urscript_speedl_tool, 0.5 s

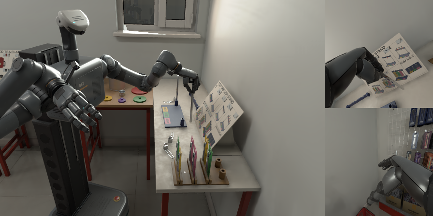R -181 331 561, 75 65 -11, 21 -39 -90, 96, tips 17 -13 122, 29 106 123, 6 107 125, -18 107 121. L 176 471 1096, 24 97 3, -97 24 -8, 0, tips 17 -36 123, 24 -49 124, 6 -55 124, -14 -43 57. Base. Camera 772, 1 47 88, 100 -3 0

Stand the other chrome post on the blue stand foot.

speedl(in_tool([0.000, 0.000, 0.000, 0.00, 0.00, 0.00]), a=5) # right
rq_move(0) # right
set_thumb([0.000, 0.000, 0.000]) # right
set_index([0.000, 0.000, 0.000]) # right
set_middle([0.000, 0.000, 0.000]) # right
set_ring([0.000, 0.000, 0.000]) # right
speedl(in_tool([-0.179, -0.010, 0.033, -0.01, -0.01, 0.01]), a=5) # left
rq_move(255) # left
set_thumb([0.000, 0.000, 0.000]) # left
set_index([0.000, 0.000, 0.000]) # left
set_middle([0.000, 0.000, 0.000]) # left
set_ring([0.000, 0.000, 0.000]) # left
set_base([0.000, 0.000, 0.000])
